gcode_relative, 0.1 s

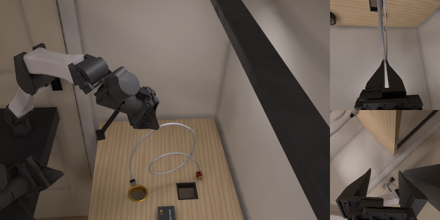R 236 22 130, 48 83 -27, -72 20 -66, 75. L 549 48 308, 81 18 -55, -21 98 0, 5. Camera 512 -607 919, 7 76 -64, 100 -8 3

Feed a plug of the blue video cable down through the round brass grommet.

T2 G91 G1 X0.0 Y0.0 Z0.0 A0.0 B0.0 C0.0 S0.0
